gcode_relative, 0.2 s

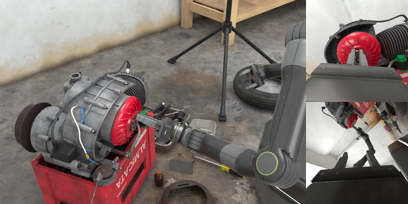R 456 -36 315, -21 95 23, -67 3 -74, 58. L 410 575 436, 85 49 20, 52 -71 -49, 12. Camera -332 1044 1117, 67 -47 -58, -60 -80 -4

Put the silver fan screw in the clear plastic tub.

T1 G91 G1 X0.0 Y-0.1 Z0.0
T2 G91 G1 X-0.5 Y0.5 Z0.0 A-18.5 B-11.4 C-2.1 S0.0
